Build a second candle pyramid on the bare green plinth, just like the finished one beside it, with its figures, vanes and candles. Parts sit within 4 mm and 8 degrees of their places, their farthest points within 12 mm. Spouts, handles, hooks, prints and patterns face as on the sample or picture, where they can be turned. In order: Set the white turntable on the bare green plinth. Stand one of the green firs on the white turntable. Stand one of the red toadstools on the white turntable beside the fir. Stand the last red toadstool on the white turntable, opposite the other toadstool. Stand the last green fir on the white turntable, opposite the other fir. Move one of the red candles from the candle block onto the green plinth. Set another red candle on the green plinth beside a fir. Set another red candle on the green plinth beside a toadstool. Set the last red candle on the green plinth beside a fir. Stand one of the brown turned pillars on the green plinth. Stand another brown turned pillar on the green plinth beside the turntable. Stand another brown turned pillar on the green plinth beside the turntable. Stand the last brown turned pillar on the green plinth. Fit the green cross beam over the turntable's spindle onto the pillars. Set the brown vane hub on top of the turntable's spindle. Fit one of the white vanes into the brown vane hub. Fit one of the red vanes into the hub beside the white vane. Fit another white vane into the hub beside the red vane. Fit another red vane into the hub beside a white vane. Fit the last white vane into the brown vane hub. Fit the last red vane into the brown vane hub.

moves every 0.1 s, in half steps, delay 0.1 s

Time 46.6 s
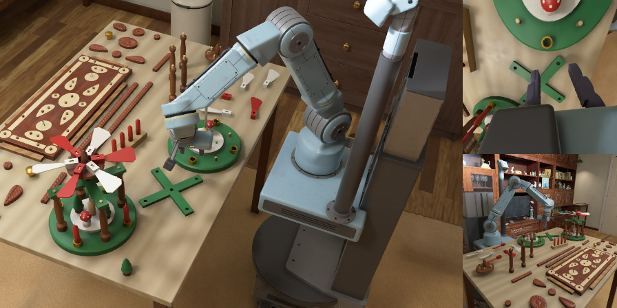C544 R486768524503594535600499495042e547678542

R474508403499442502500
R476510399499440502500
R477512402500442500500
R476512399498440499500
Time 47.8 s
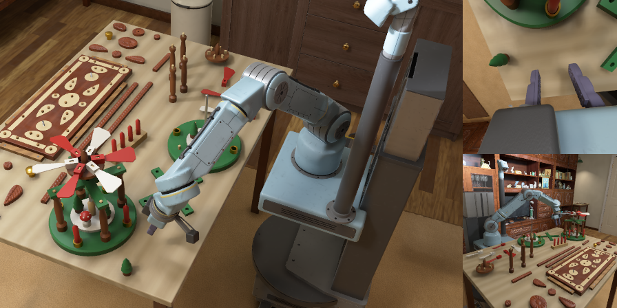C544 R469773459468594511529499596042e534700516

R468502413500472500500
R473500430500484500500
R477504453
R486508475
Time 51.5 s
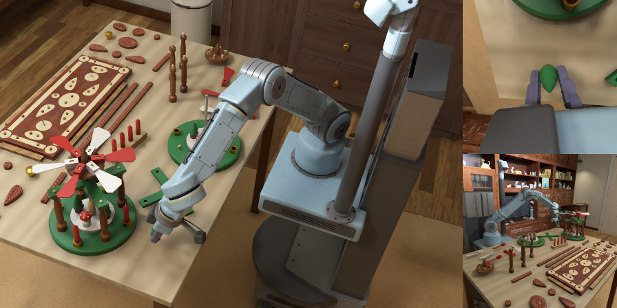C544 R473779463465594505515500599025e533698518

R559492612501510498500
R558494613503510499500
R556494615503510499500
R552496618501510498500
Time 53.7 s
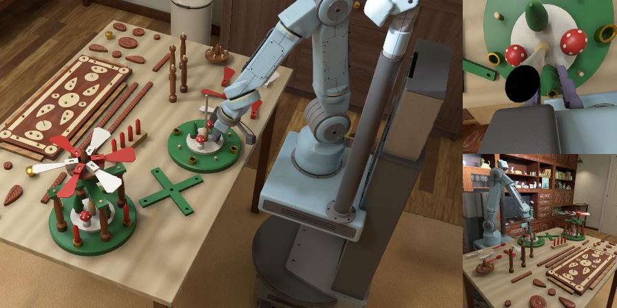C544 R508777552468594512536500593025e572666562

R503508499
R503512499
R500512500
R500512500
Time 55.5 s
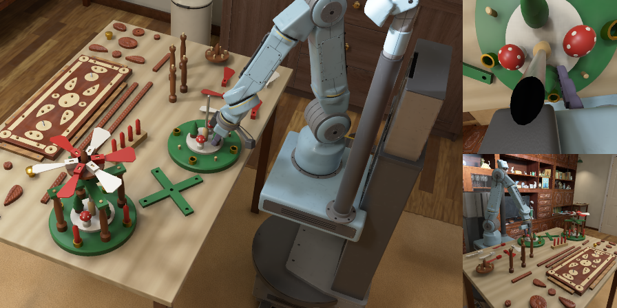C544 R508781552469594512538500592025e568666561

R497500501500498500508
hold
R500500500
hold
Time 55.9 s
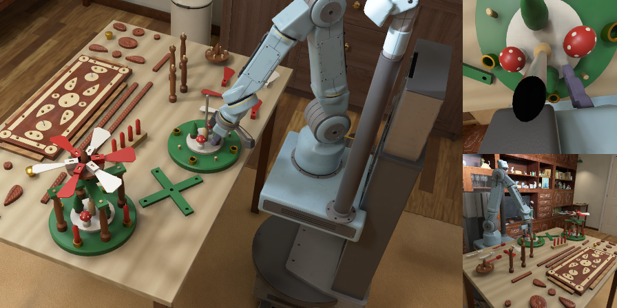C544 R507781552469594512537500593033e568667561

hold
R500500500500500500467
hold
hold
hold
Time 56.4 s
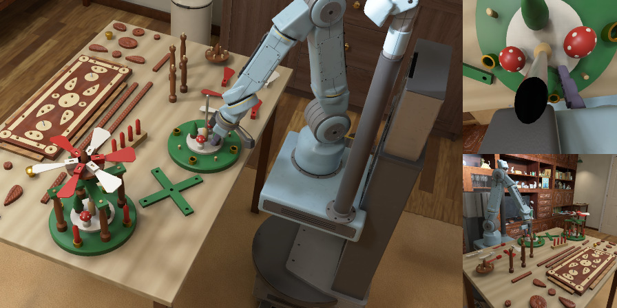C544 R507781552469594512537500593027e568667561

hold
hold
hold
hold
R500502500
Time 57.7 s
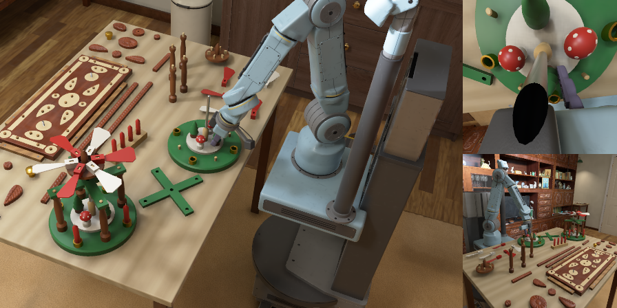C544 R507782552469594513538500593025e568667561

hold
hold
R498500499498502499500
R498500499498504499500
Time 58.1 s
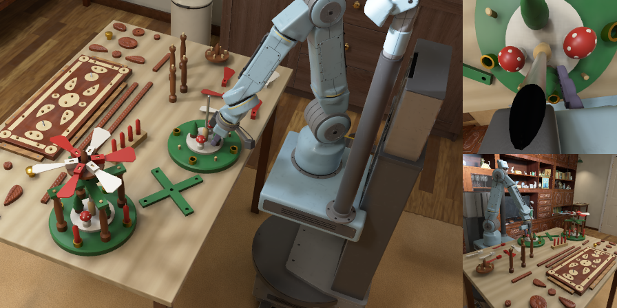C544 R508781552469594513538500593025e568667561

hold
R497500501500502500510
R497500501500500500508
hold
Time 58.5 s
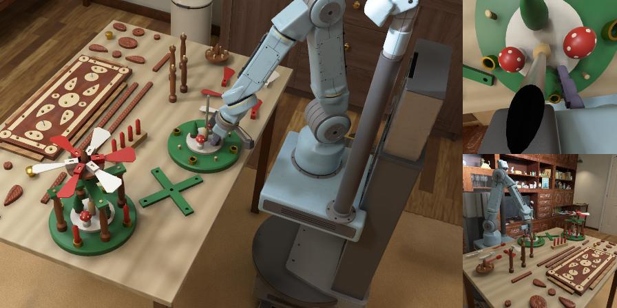C544 R507781552470594513540500592030e567667561

hold
hold
hold
R502488494
R505476491
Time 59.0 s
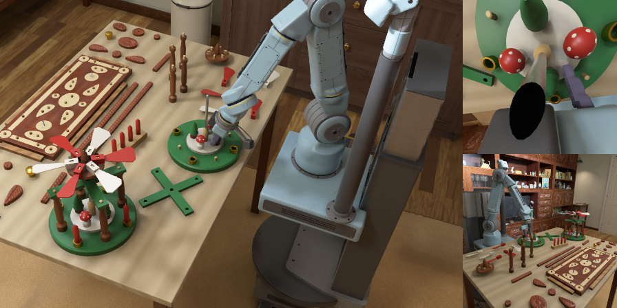C544 R507781552470594513539500592033e567667561

R512464492
R515460488
R516464474
R513474458500500500493
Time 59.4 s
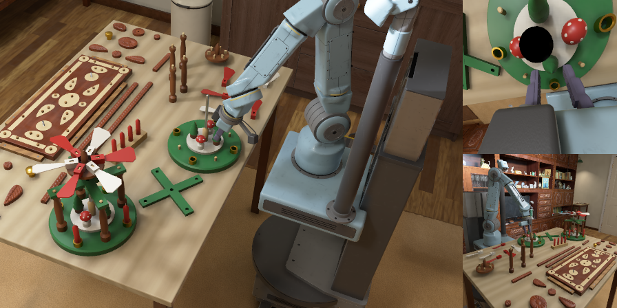C544 R510773549469594513539501592033e575665563

R504488437498498499500
R490498428499494497500
R470502431500488496500
R453502444498482493500
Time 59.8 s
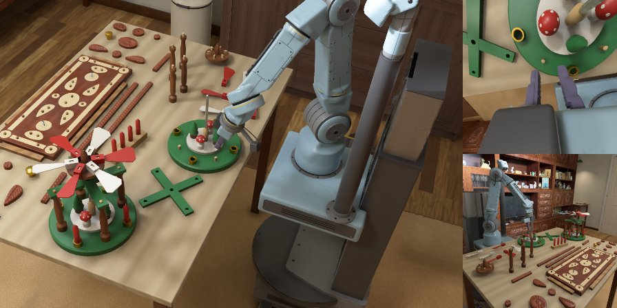C544 R509771536470595511536500593026e576665561

R427500462496474488500
R407496476497466486500
R396492493497462486500
R397490508497460486500
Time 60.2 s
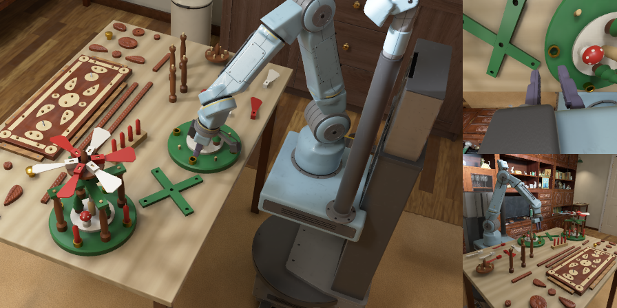C544 R492770528477597504516500599026e561669558

R395490523499460485500
R398490533502460484500
R402490545502460484500
R409490556501462485500
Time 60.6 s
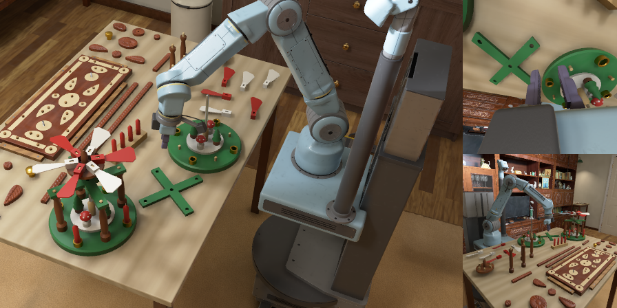C544 R470768534490599499486500599026e542676563

R417492563502466488500
R424494566503470491500
R438500562505478493500
R455504552503488497500
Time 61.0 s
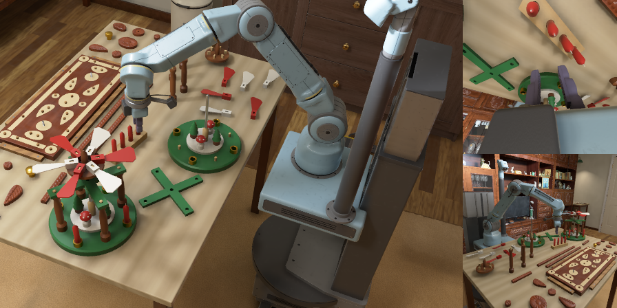C544 R452766548499600499463500593026e527687570

R472508534
R487510519500498500500
R495506507
hold
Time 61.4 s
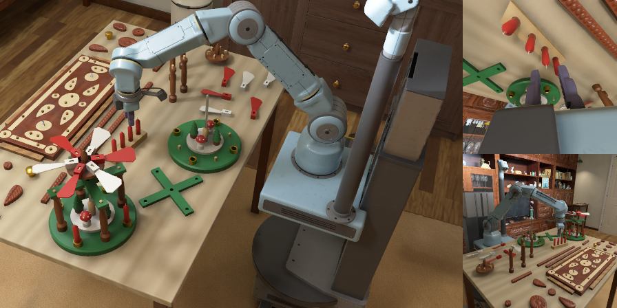C544 R447768554500600500459500591026e522691573

hold
hold
R500518500
R500538500
R498546499
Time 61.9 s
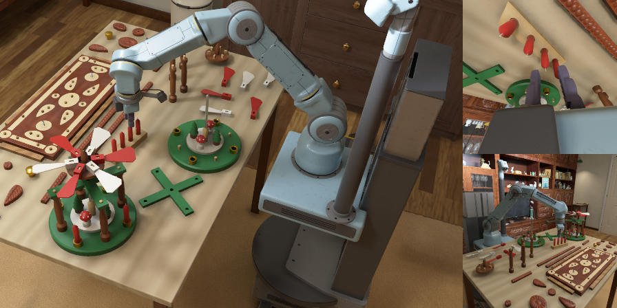C544 R447771554500600500459500591026e521692573

R500542500
R499534502
R498522506
R499510504
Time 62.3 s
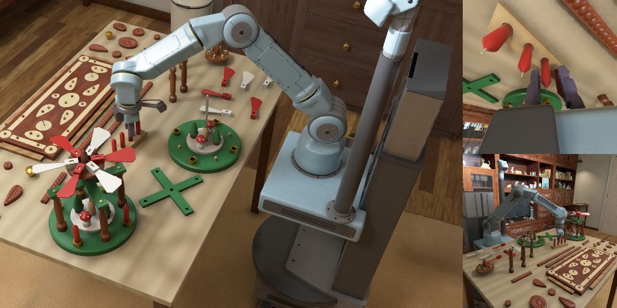C544 R446779555500600500459500591026e518695573

hold
R500500500
R500500500500500500473
hold
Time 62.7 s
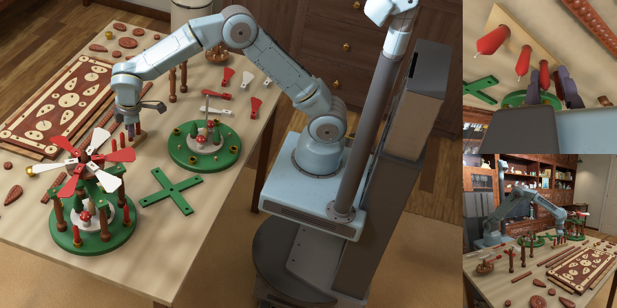C544 R446780555500600500459500591026e518695573

hold
hold
hold
hold
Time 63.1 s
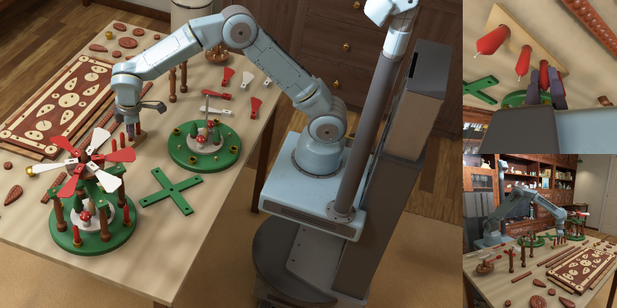C544 R446780555500600500459500591012e518695573

hold
hold
R500488500
R500476500
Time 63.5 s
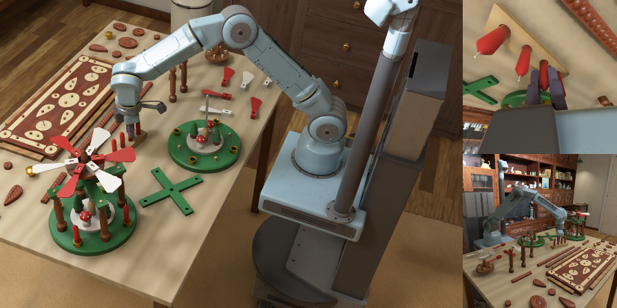C544 R446780555500600500459500591012e518695573

R503466499
R508464496
R526464486
R548468473
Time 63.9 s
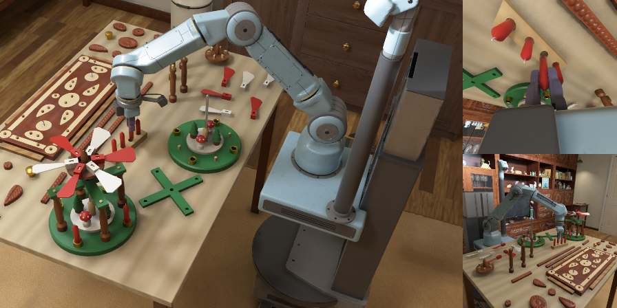C544 R448773554500600500459500591012e520693573

R571476458e550456491
R585484444
R594494441
R599500445
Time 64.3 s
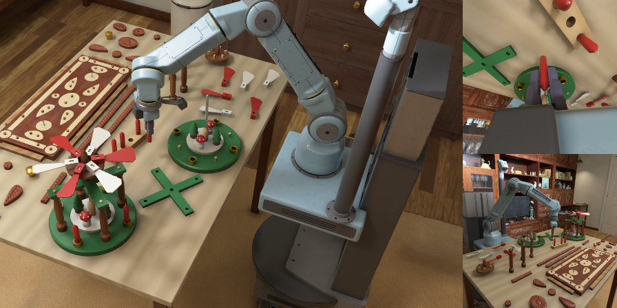C544 R464768544500600500459500591012e531683571

R600500460
R598500472
R584504482
R566508488
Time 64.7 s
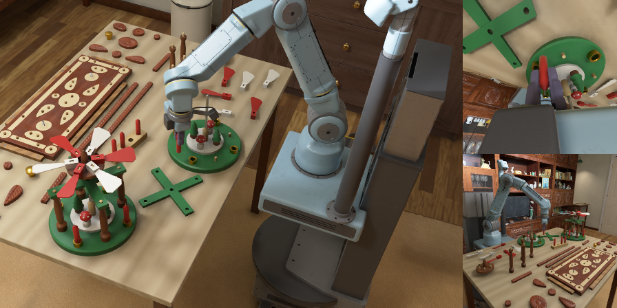C544 R486768536500600500459500591012e546674567

R539512493
R518514496
R507510498
hold
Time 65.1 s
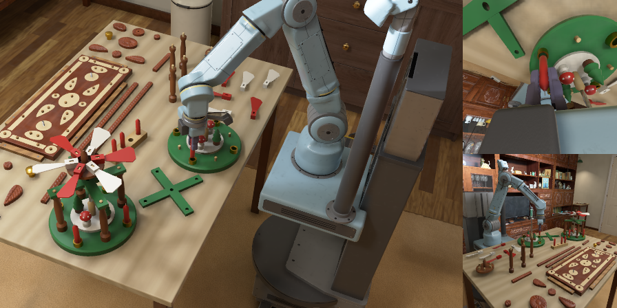C544 R493771535500600500459500591012e551672566

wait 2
R497502501
R497508501
R499512502
R500512500
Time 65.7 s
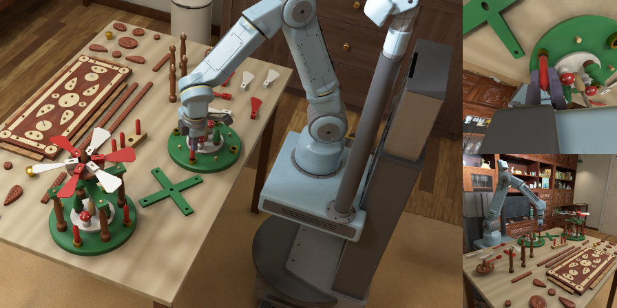C544 R493772535500600500459500591012e551672566

R500510500
R500510500
R500512500
R500514500
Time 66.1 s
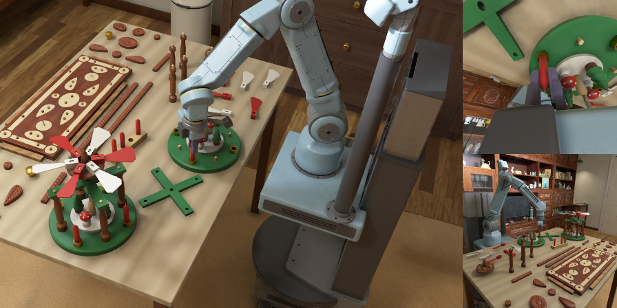C544 R493774535500600500459500591012e549673566

R500514500
R500516500
R498516499
R498516499
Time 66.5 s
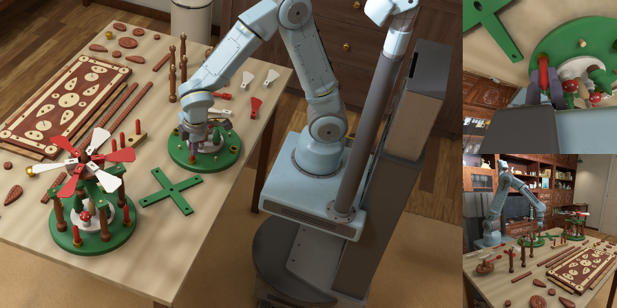C544 R493776535500600500459500591012e548673566

hold
hold
R498506499
R498500499498500499510
R500498500500500500508
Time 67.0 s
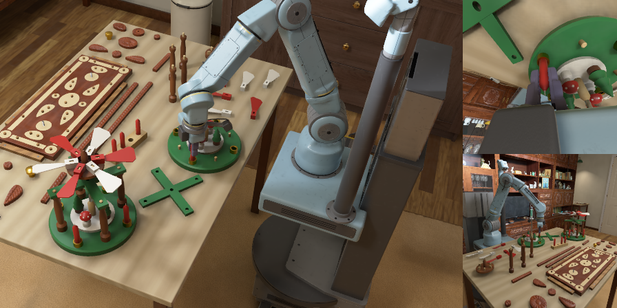C544 R493776535500600500459500591012e548673565

hold
hold
hold
hold
R501486498
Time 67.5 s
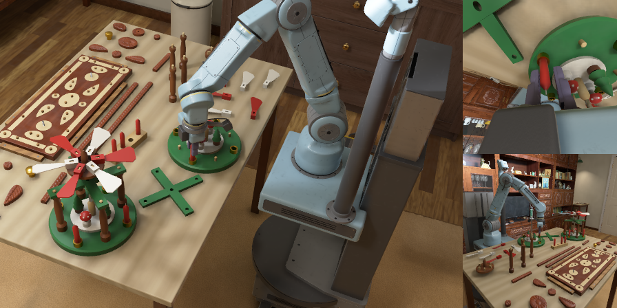C544 R493776535500600501459500591020e548673565

R502472494
R501460496
R496456499
R478462502
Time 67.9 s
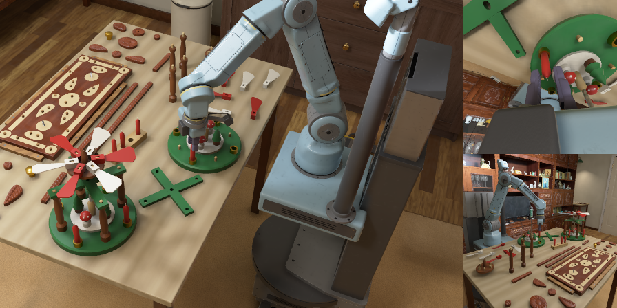C544 R493770534500600501459500591020e551672566

R456474505500496500507
R423484507498488499500
R398490509500482500500
R380502513500478500500
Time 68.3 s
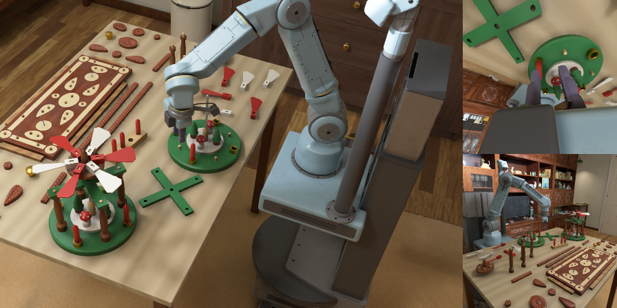C544 R481764535500600500454500589027e547674567

R374510511500476500500
R376510512500478500500
R381506511499482502500
R396508510499490502500
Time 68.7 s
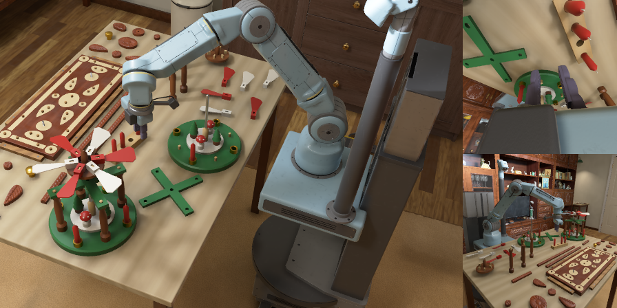C544 R454765538501600500440500580027e527686567

R416510507
R445512503
R469514503
hold
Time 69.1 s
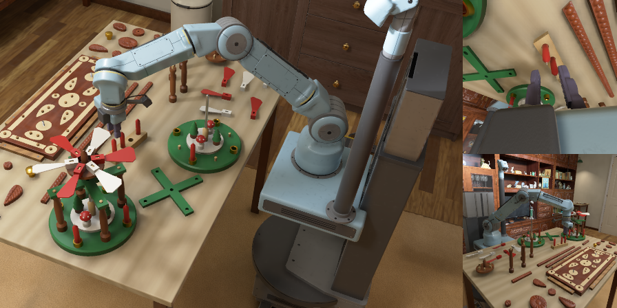C544 R438767540500600500438500578027e514699565

R498502499
hold
hold
R500520500
R501540498
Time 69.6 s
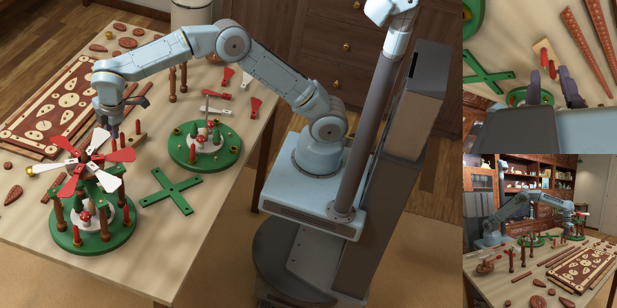C544 R437768540500600500438500578027e513701565

R501546498
R500540500
R499532504
R497524503
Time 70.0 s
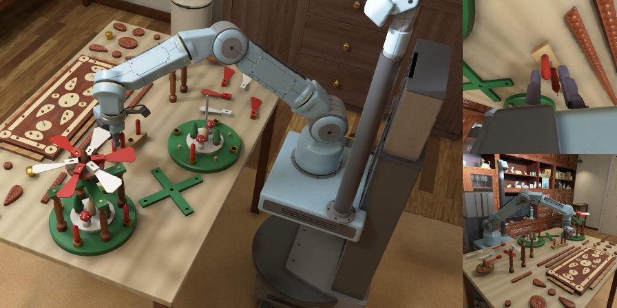C544 R437777539500600500438500578027e511703565

R499512502
R499504502
Re498502506
R498498499502498501473
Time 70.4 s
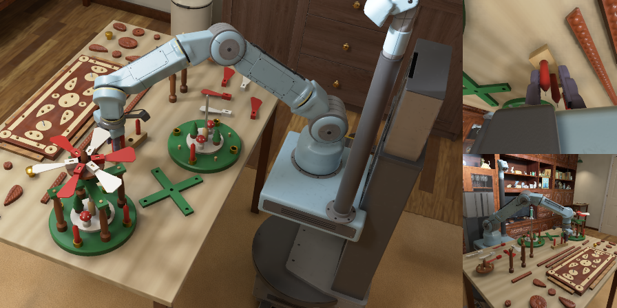C544 R437780540500600500438500578027e510704566

R500500500
R500500500500500500500
hold
hold
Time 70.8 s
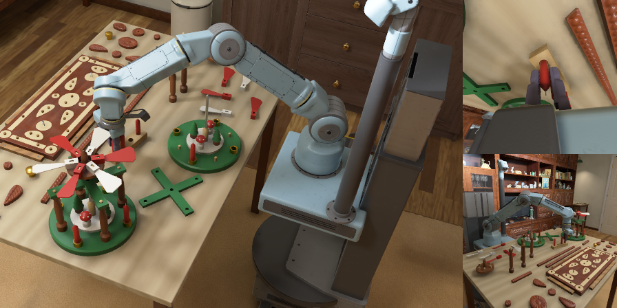C544 R437780540500600501437499578013e510705566

hold
hold
hold
R500488500
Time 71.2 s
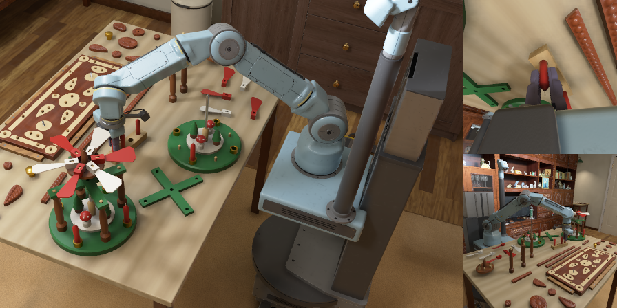C544 R437780540500600501437500578012e510705566

R502476501
R504464501
R510460502
R530458507
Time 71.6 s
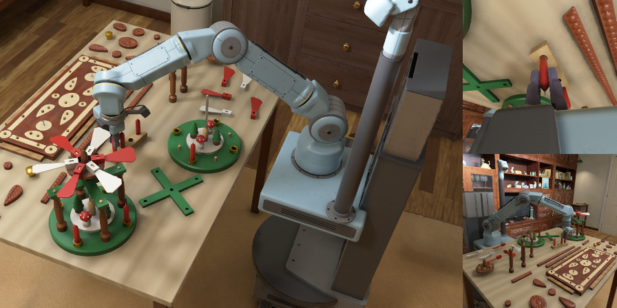C544 R437776540500600501437499578012e511703566

R552460515
R575470528
R592480541
R595492555
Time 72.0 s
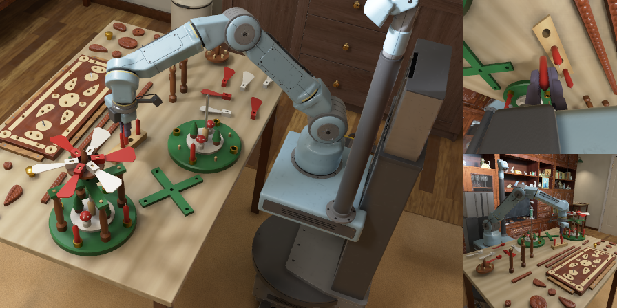C544 R448768544500600501437499578012e521692570

R591502566500500500500
R584506566
R580506560
R569510549
